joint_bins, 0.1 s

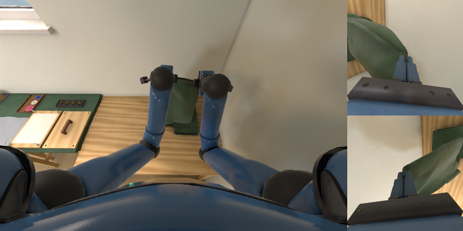R joints -15 25 139 -10 -112 -84, 557 -123 1347, 78 5 -62, -62 1 -78, 6. L joints -29 30 126 -21 -107 -82, 584 27 1351, 78 -4 -62, 62 -8 78, 6. Torso joints 842. Base. Head 0 57. Camera 100 0 1755, 54 0 -84, 0 -100 0

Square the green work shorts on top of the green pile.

130 127 129 131 128 129 9 126 129 128 126 127 127 10 128 128 128 128 128 128
